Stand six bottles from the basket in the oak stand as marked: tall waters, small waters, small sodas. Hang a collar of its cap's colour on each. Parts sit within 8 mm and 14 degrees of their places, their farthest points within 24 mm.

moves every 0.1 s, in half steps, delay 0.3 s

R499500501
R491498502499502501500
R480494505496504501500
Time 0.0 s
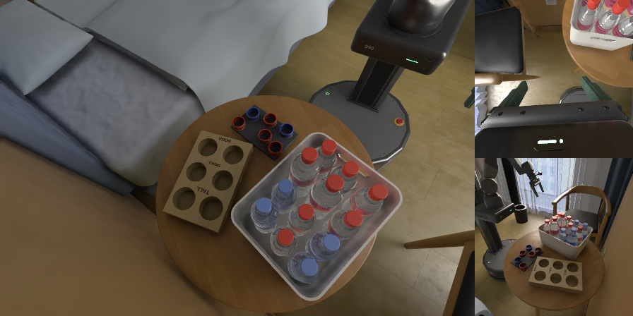C565 R622620325481591463414504552110e627491397

R456488508491510505500
R427482510487518509500
R408478506482522513500
R397476503482524516500
R392474499481524518500
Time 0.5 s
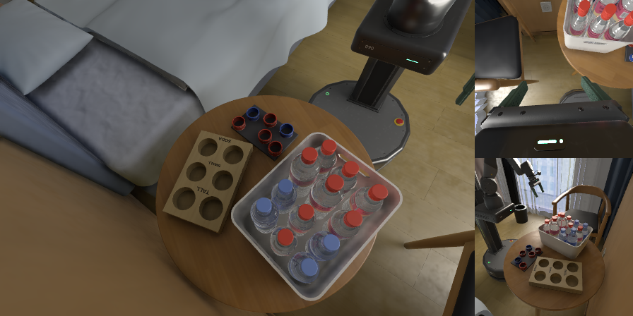C565 R615618326476588460417503556110e625490398

R391474492481524518460
R390474487484524518460
R390476484487524518469
R392478483489522518500
R392478483489520518500
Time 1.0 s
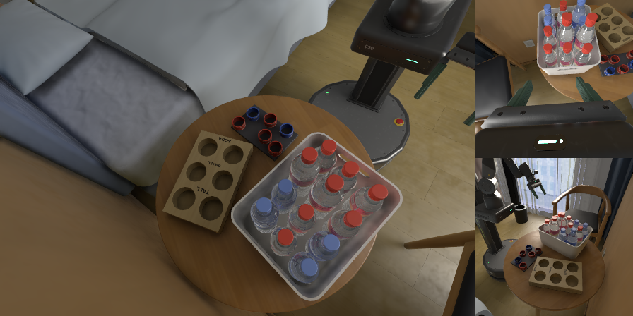C565 R586612326454575454432503573078e615489399

R392480483489518518500
R392482483492518518500
R402484485494516514500
R417486490495512513500
R438488495495508510500
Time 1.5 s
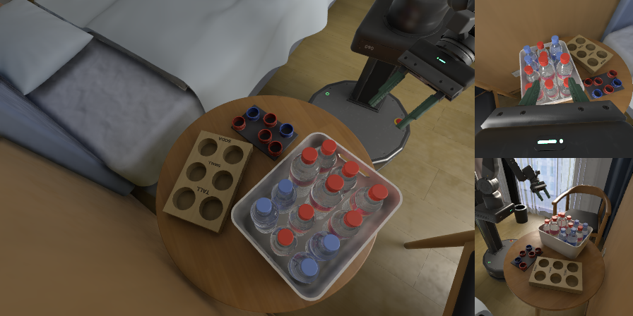C565 R553606320432560459449501586057e603493391

R461492496497506506500
R480494499
hold
hold
hold
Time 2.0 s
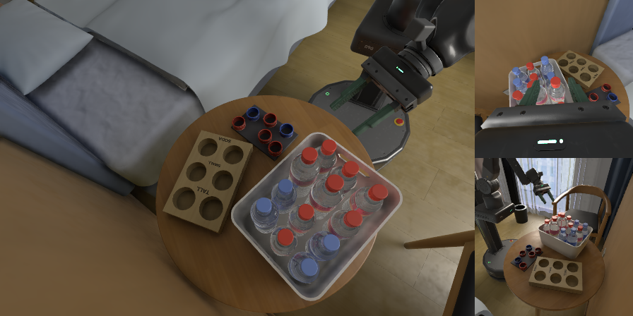C565 R537603318425554462455500589057e596495388

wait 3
R503498503
hold
hold
R500500500
R496508498
R490520495
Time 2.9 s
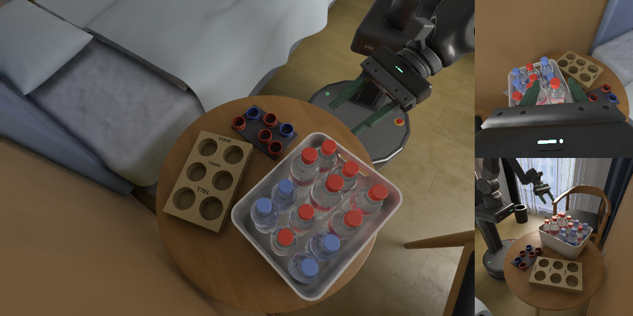C565 R538603319425554462455500589057e597495388

R481540491
R469558485500500503500
R461570482
R458574481
R462562483
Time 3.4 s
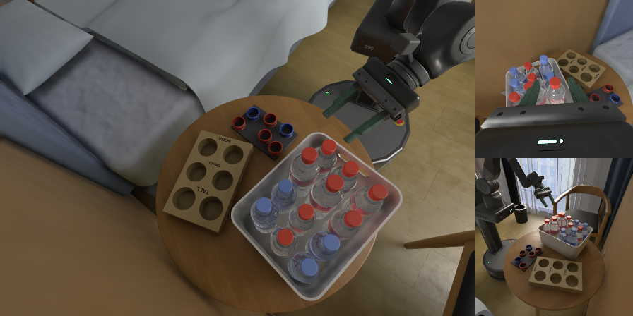C565 R533612316424553462455500589057e590500380

R472548488
R483530494
R490518495
hold
hold
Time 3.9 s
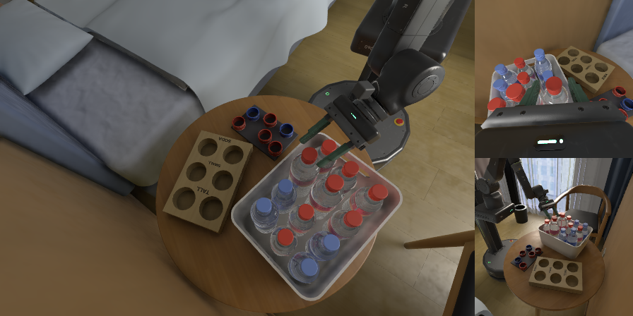C565 R524627312424553462455500589057e577512369

R501498501500500500474
hold
R499500501
hold
hold
R501498501
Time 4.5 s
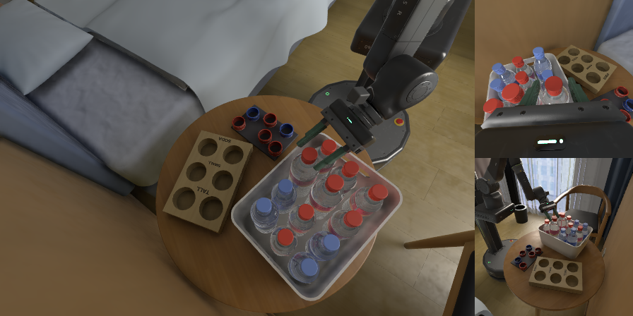C565 R523629311424553462455500589055e576513368

hold
hold
hold
hold
R501496501
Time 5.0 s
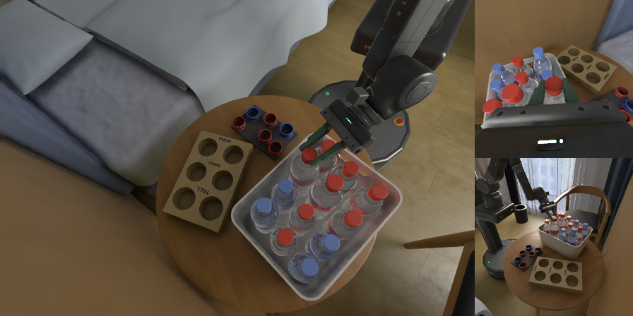C565 R523629311424553462455500589033e576513368

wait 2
R500486503500500500497
R500472503
R501450501
R504428502
R503408503
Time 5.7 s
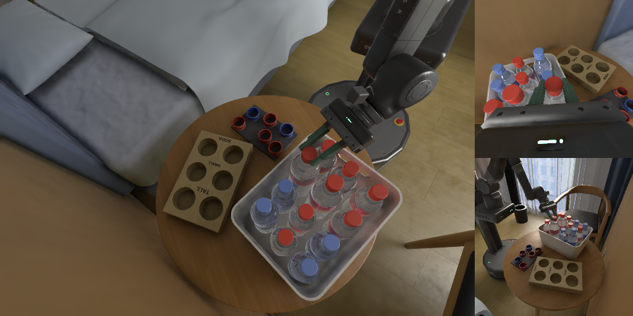C565 R523627311425554462455500589033e577512369

R501396501
R503388500
R503388500
R501392501
R496400501
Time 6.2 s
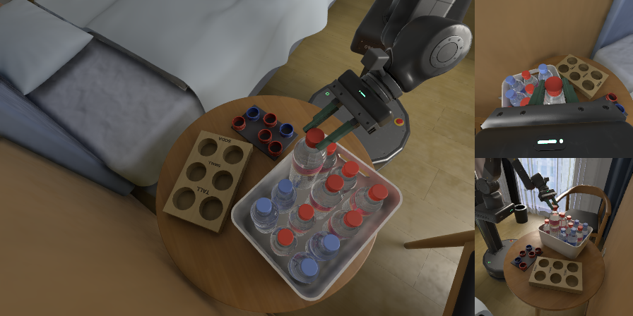C565 R523605312425554463455500589033e587501381

R475420499499502501500
R448440497499504501500
R420458493500506503500
R403470492500508503500
R394480492499510501500
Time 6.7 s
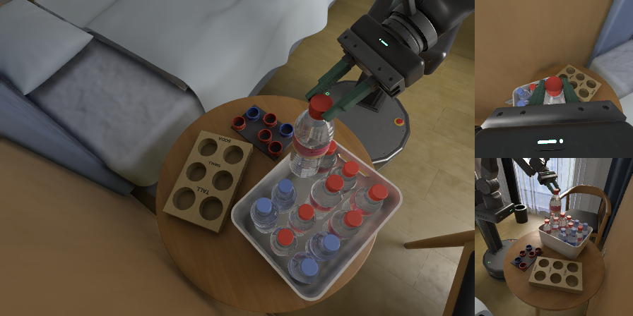C565 R517579311424554463456500590033e598492395

R393486493499512501500
R393490493500512503500
R393492493500512503500
R394496492499514501500
R394500492499514501500
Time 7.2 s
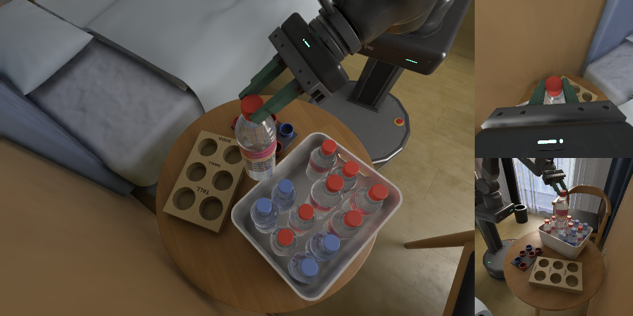C565 R488574308421554471465500594033e585499386

R396508493500512503500
R396516493500512503500
R400528492500512500500
R407542491499510501500
R418558494500508503500
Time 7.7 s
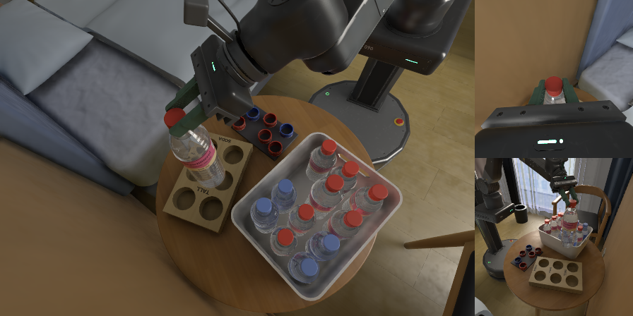C565 R458577306418554480476500597033e569512375

R428572496500506503500
R446586495500504503500
R462592497
R479586498
R490574501
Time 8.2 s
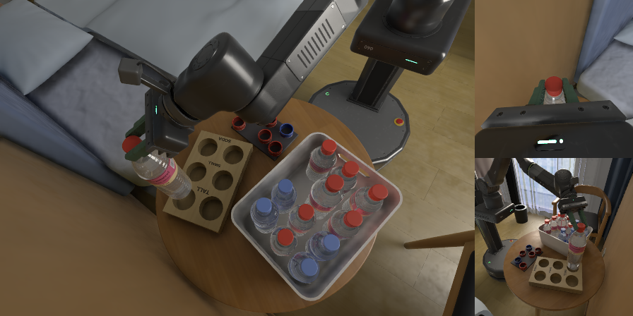C565 R437592304417554486483500599033e555529367

R499552501
R501528501
R504508499
hold
hold
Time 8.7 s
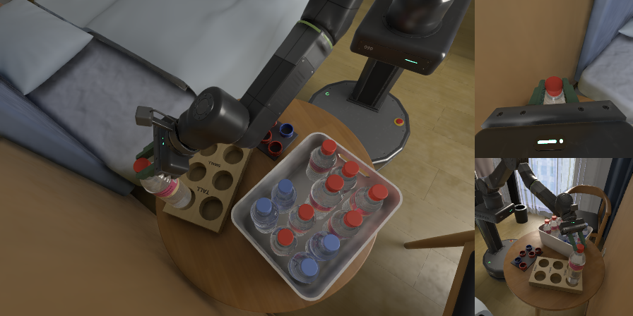C565 R432613303417553486483500599033e546543363

hold
hold
hold
R504494502
hold
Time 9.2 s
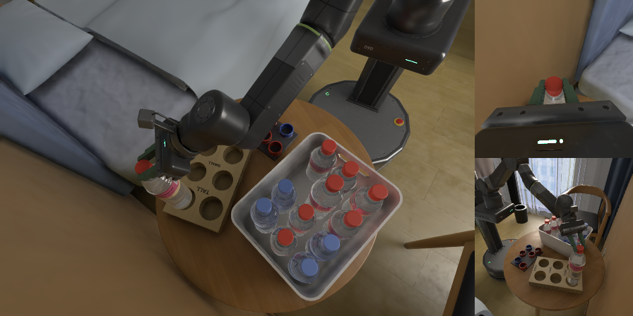C565 R432614303417553486483500599033e546544363

hold
hold
R506502500500502500500
R506512500
R504518499
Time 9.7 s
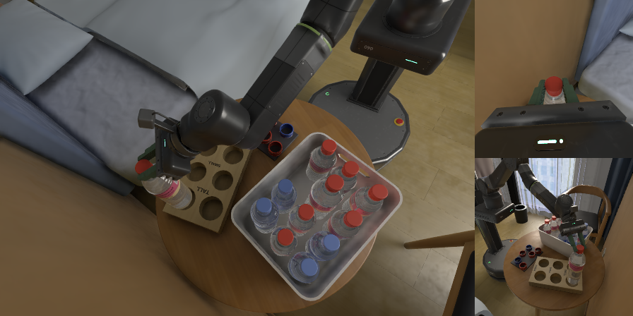C565 R433614303417553486483500599033e546544363

R503518500
R501518501
R503520503
R504526502
R504530499
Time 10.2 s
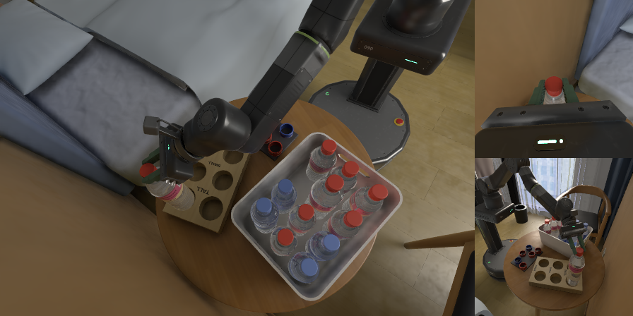C565 R433619303417554487484500599033e545546362

R503522500
R503514500499500501524
R503506500
hold
hold
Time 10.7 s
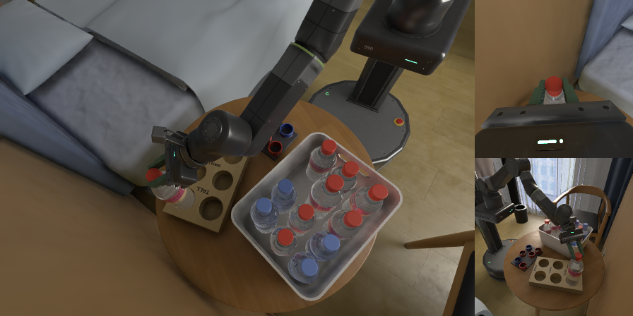C565 R433627303416553487484499599033e543551361

hold
hold
hold
hold
hold
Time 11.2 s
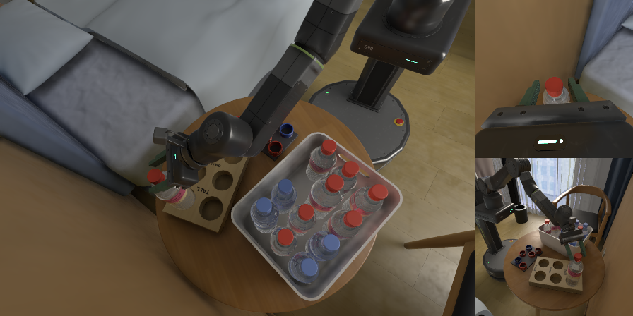C565 R433627303416553487484500599057e543551361

hold
R503498503
hold
R501498501
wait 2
R513490502
R527480502
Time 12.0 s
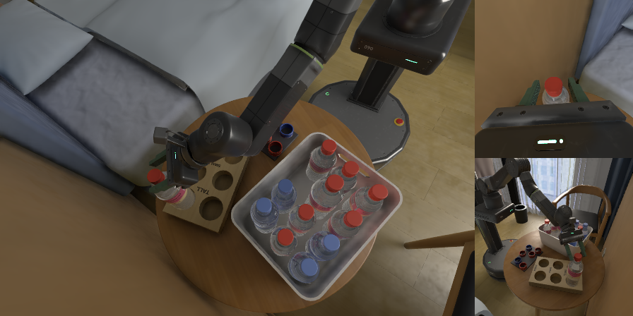C565 R433628303416553487484500599057e543551361

R554474502500498500500
R579474500500494500500
R596476498500492500500
R605482498501490499500
R609486497501486499500
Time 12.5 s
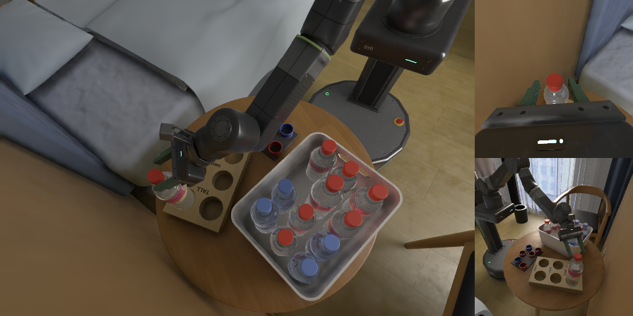C565 R441624303416553486483500599057e548541363

R609490497499486499500
R609492497499484499500
R611494496500482500500
R611494496500484500500
R609496494501484499500
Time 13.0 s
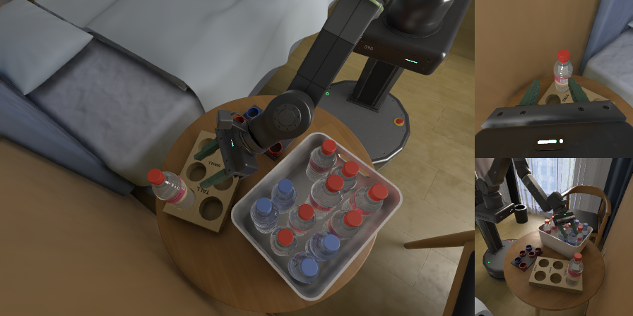C565 R467620302418553477473500596057e557527367

R609498494501484499500
R609498494500484500500
R609498494500484500500
R609500494499486499500
R609500494499488499500
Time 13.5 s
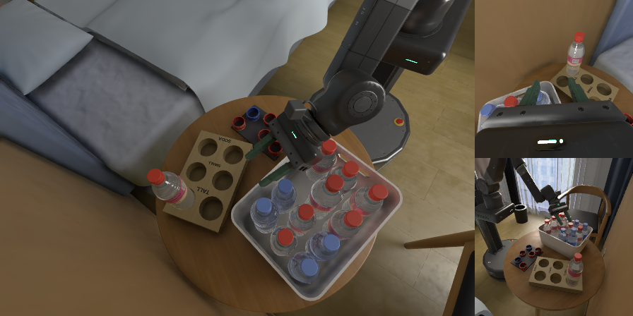C565 R500619300424554464457500590057e572514370

R608498496500490500500
R596500495500492500500
R579500495500494500500
R554500496500496500500
R533500500
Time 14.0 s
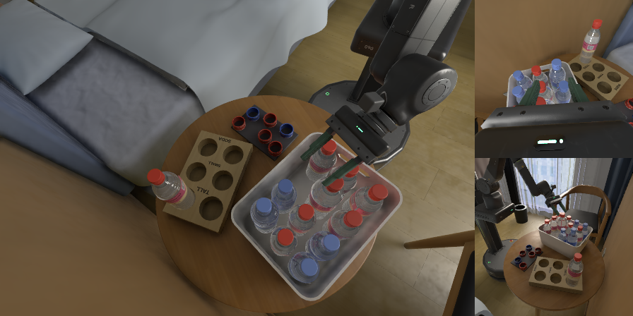C565 R530619299428553455447500585057e585508369

R514500503
hold
R501498501
hold
R500500500
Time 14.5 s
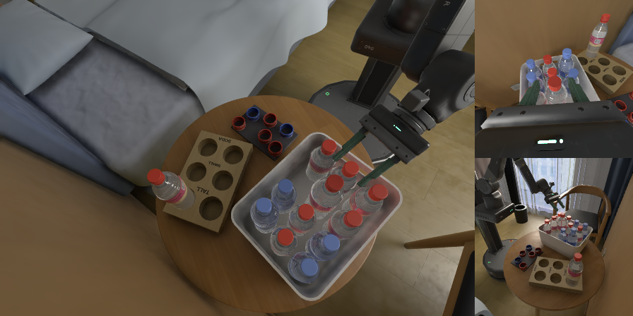C565 R540619298430553453445500583057e590508368

R493508498
R487518495
R482530489
R478536485
R482532489
R489518494500498500474
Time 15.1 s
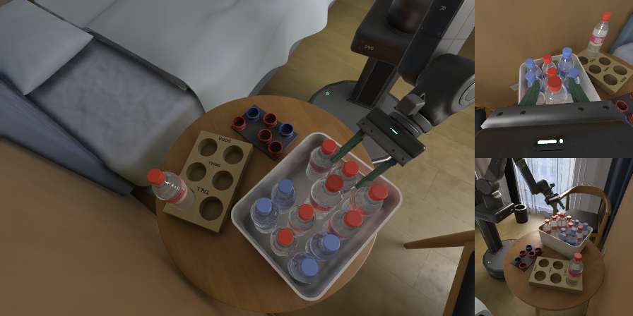C565 R539622297430553453445500583057e587511365

R496506498
R499502501500500500500
hold
hold
hold
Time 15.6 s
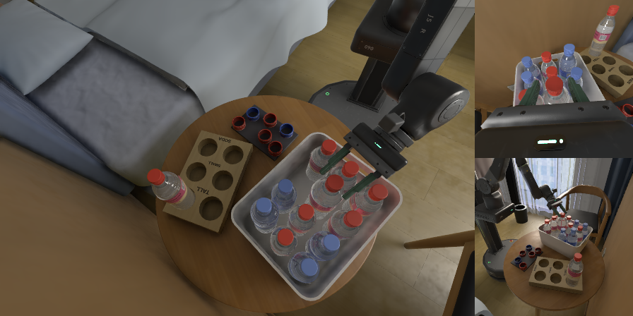C565 R535628294430553453444500583056e583515361

hold
hold
R501488501500500500497
R501476501
R501452501
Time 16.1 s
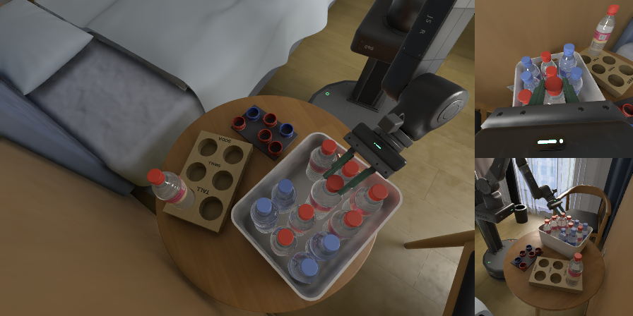C565 R535628294430554453444500583034e583515361

R503430503
R503410503
R503398503
R501392501
R500390503
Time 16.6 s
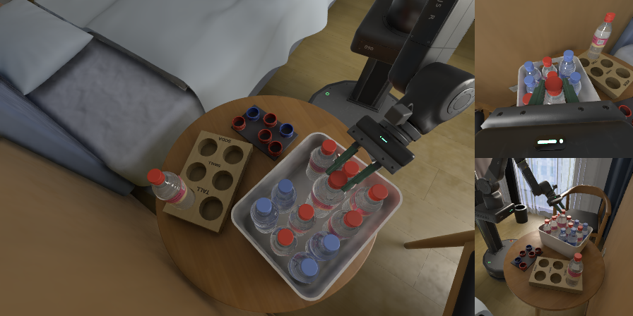C565 R535620294430554453444500583033e587509367

R499390501
R493392501
R473400503499502501500
R450410502499504501500
R428428501499506501500
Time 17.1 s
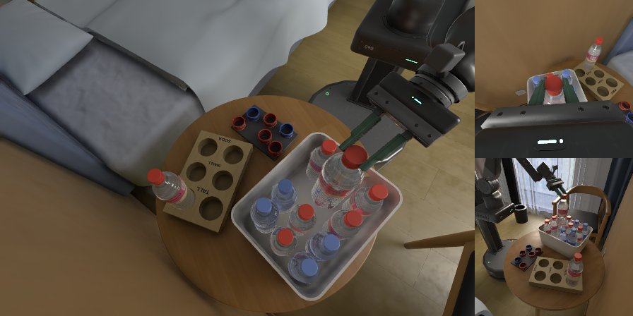C565 R535588294430554453444500583033e600495386

R412444502500510503500
R401460502500514503500
R397472503499514501500
R395484504499516501500
R395490504500516503500
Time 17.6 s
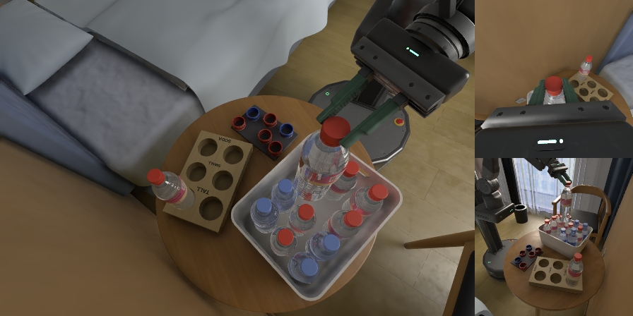C565 R519570294428554456448500586033e599494390

R397500503501516501500
R397508503500516500500
R401522502499514501500
R405536503500514503500
R415552502500512503500
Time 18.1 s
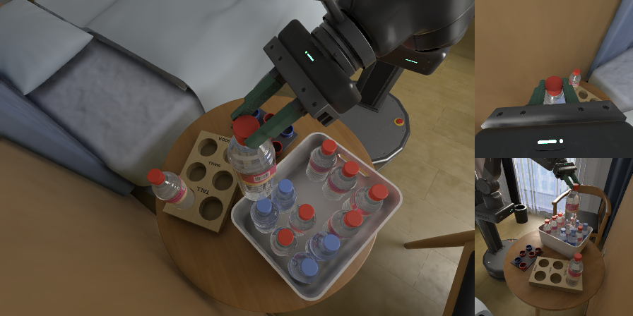C565 R487567294422554469463500593033e584503378

R426566503499510501500
R442580502499506501500
R456588503500504503500
R469594502
R480596502
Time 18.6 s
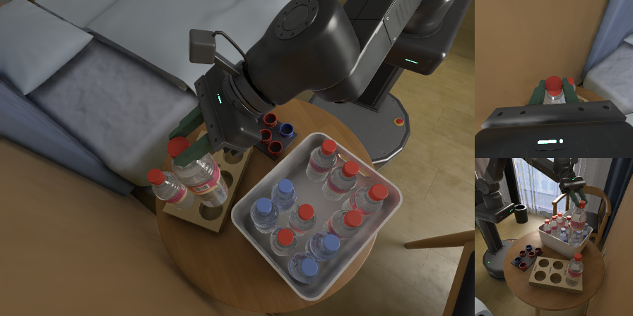C565 R464580294419554477473500596033e571515370

R490586501500500500500
R496570501
R501546501
R504526502
R504508502
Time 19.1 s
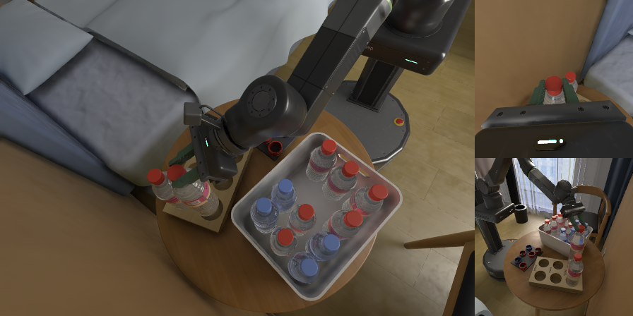C565 R455606295418554479475500597033e559529364

hold
hold
hold
R501502501
R501512501
